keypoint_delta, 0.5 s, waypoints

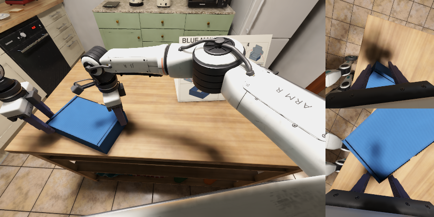R -177 451 316, 0 100 0, -37 0 93, 64. L -459 450 277, 0 100 0, -37 0 93, 64. Base. Head -9 52. Camera 1358, 0 78 62, 100 0 0

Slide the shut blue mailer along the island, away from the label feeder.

R498436500506500481492500518 L498437501491499519506500482 B500500500 E499500
